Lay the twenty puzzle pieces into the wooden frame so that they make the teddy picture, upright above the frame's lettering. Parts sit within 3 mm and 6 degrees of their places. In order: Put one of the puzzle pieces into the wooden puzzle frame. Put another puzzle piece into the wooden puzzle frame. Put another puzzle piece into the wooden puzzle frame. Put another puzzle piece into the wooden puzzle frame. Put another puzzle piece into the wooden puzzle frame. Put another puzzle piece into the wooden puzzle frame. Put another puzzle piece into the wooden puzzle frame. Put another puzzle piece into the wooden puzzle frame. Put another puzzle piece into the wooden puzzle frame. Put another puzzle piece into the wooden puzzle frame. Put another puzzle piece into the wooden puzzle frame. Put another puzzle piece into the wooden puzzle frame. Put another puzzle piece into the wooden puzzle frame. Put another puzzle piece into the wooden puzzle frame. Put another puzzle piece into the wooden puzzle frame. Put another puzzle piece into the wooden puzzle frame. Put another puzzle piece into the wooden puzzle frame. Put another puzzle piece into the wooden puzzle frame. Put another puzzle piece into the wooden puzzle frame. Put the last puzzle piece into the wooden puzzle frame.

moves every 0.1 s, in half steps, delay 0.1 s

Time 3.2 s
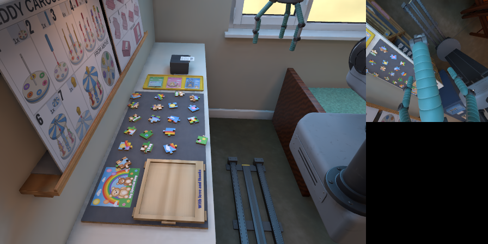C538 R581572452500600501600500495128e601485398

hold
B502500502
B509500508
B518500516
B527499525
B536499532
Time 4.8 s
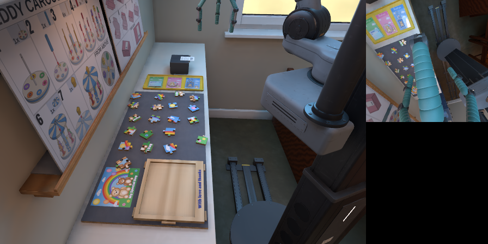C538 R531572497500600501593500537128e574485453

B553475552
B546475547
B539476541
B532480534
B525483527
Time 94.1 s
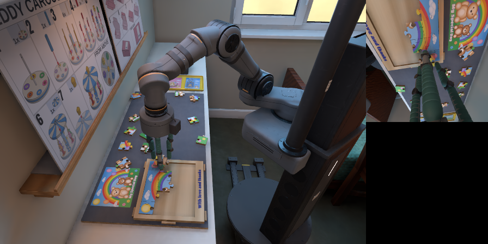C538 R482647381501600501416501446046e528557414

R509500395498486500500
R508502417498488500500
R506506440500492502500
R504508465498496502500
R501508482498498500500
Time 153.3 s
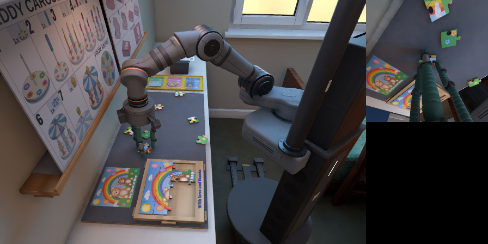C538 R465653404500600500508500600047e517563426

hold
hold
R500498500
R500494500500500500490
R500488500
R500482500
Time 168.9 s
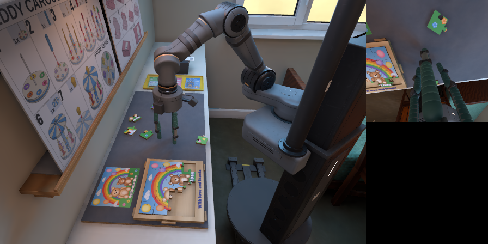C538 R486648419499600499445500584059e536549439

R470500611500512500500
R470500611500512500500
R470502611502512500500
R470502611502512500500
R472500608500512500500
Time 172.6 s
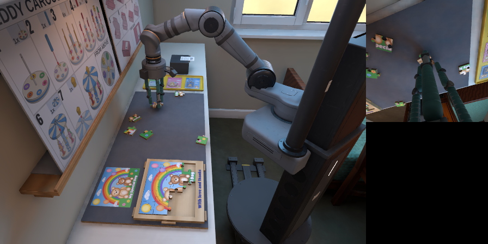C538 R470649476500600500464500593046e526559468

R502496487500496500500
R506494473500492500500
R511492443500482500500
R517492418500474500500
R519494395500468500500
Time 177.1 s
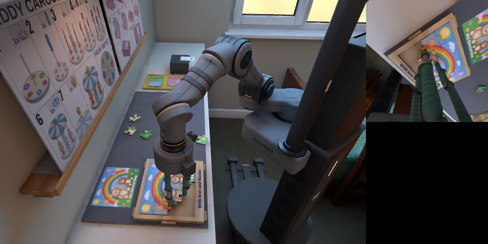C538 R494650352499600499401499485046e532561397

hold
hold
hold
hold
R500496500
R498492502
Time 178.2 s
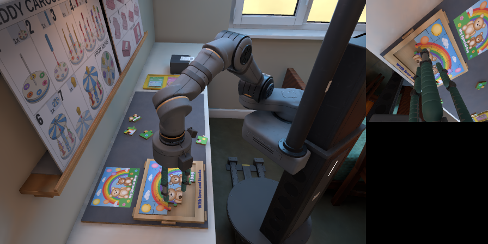C538 R491648357496600496400496496056e532559402

R444496601488558510500
R442496603488560512500
R440496603490562514500
R442496603492560515500
R440498603492560515500
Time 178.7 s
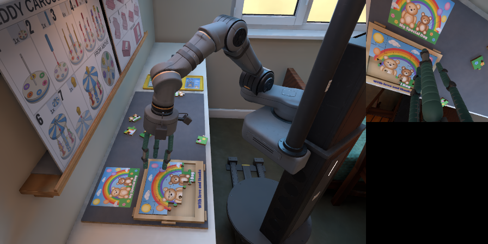C538 R476647384482598490413489549056e533555424

R441498605495562517500
R441496607497562519500
R445496605499560518500
R446498600501558516500
R452502587504550513500
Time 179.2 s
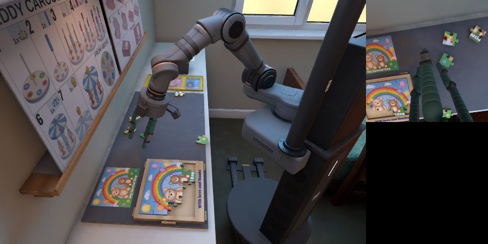C538 R459646412464593501456482588056e534553437

R459504572504542513500
R472508549504530510500
R485510529503516506500
R494510511503508504500
R498506502
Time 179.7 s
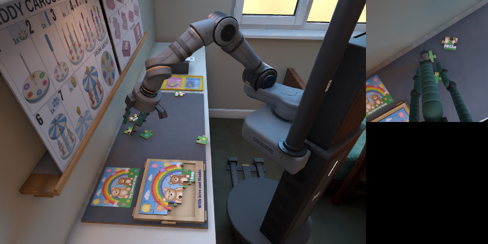C538 R450648429458589515489478597056e530557439

hold
hold
R500500500
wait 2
R498504500
R494508501500498500500
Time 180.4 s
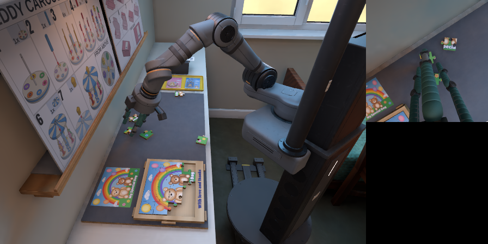C538 R450648430457589517491477597056e530557439

R494508501
R494508501
R496506501
R496506501500500500485
R498504500
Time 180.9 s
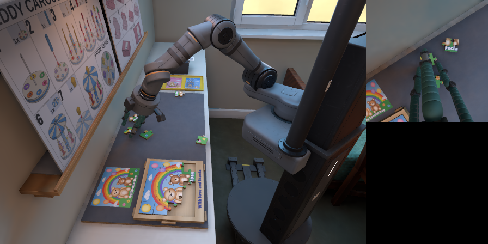C538 R448651430457589516490477597056e528559439

R500504500
hold
hold
hold
R510500509
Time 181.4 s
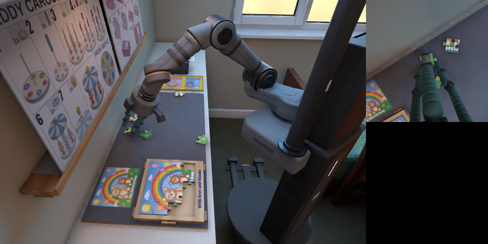C538 R448651430457589516490477597047e528559439

R519500519500500500490
R530500533
R535498541
R542500546
R547500549
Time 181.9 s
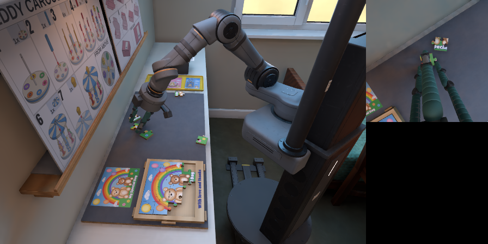C538 R455651438457589516490477597046e533556443

R547500547
R542500544
R532500533
R522500523
R513502514
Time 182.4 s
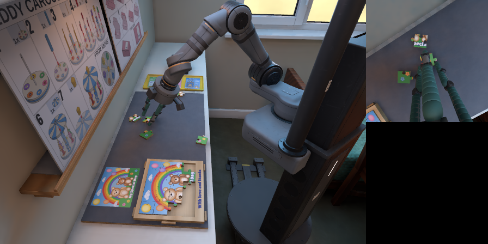C538 R465651449457589516490477597046e542551452

R505500507500500500511
hold
hold
hold
hold
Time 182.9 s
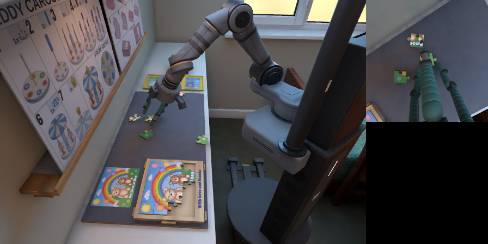C538 R467651450457589516490477597058e544551453

hold
R500492500
R500482500
R500476500
R500478500500498498500
R498486498499484494500
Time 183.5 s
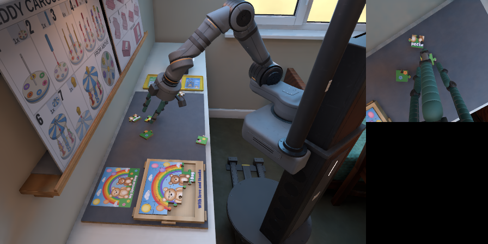C538 R467648450457589516490477597058e545549454

R498494498498470488500
R496500503497456484500
R496502501497446480500
R496504501498440478500
R494504501502432475500
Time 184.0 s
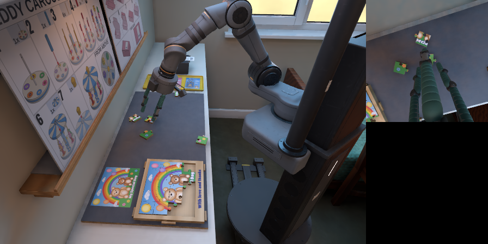C538 R466646451465594503459482589058e543549458

R494504501504426475500
R494506503508422474500
R495508505512422476500
R497510505515432481500
R499512504512446486500
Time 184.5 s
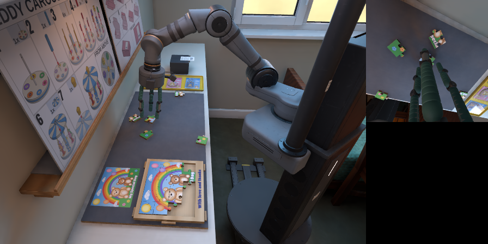C538 R465647451491599493409494541058e528557459

R499512504509464490500
R499514504507480495500
R500512502504490499500
hold
hold
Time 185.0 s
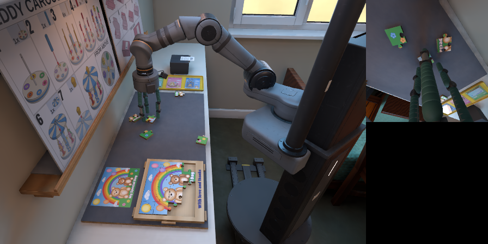C538 R464651452500600499401500511058e521562456

hold
R500502500
R500506500502502500500
R500510500
R500510500
R500508500
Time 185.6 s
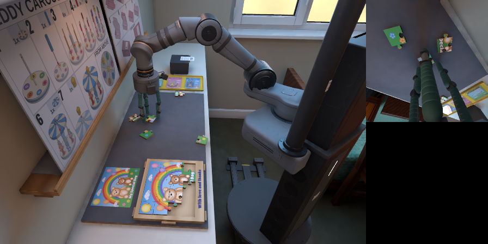C538 R464652452500600500401500512058e521562456

R500504500
hold
R500500500500500500483
hold
hold
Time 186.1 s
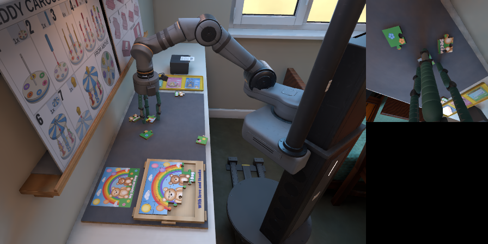C538 R464653452500600500401500512057e521562456

hold
hold
hold
hold
R500494500500500500490
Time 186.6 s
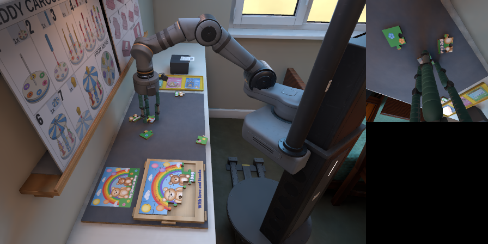C538 R464653452500600500401500512046e521562456

R500488500
R500482500
R500480500
hold
R500496500
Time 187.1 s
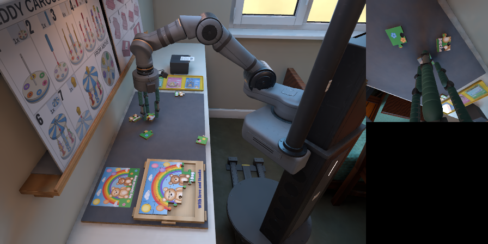C538 R464649452499600500401499512046e522561456

hold
hold
R504496489500504500500
R507494472500508500500
R515492445500518500500
R521492419500526500500
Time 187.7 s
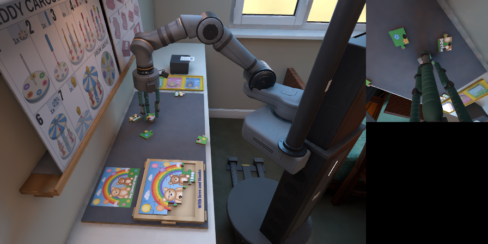C538 R465648450499600500401499515046e522560454

R527494396502532500500
R531496383500536498500
R533498381500538498500
R533500381500540500500
R533500381500538500500e512504439
